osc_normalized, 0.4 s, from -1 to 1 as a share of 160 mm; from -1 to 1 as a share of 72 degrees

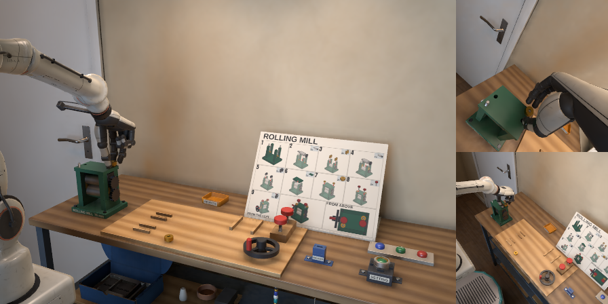R 596 109 180, 0 0 -100, 98 20 0, 34, tips 21 39 177, 34 94 178, 9 94 178, -14 56 91, -30 55 83. Base. Camera -478 -842 609, 87 41 -28, 43 -90 0

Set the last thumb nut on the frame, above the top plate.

[0.000, -0.003, 0.078, 0.000, 0.000, 0.000, 0.50, 0.004, -0.010, -0.001, 0.000, 0.000, 0.000, -0.005, 0.006, 0.001, 0.001, 0.005, 0.016, 0.000, 0.002, 0.007, 0.000, 0.000, 0.000]
